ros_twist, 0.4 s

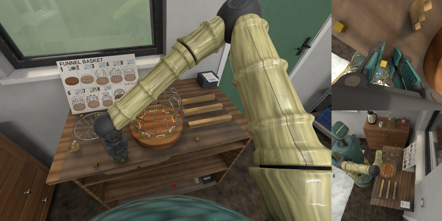R 465 135 885, 10 6 -99, 46 -89 -1, 22. Base. Head -9 44. Camera 131 -14 1459, 71 -11 -70, -16 -99 0

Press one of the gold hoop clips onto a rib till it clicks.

twist: {linear: {x: 0.000, y: 0.000, z: -0.001}, angular: {x: 0.00, y: 0.00, z: 0.00}}
gripper: {position: 0.000}
cmd_vel: {linear: {x: 0.000, y: 0.000}, angular: {z: 0.000}}
head: {pan: 0.00, tilt: 0.00}
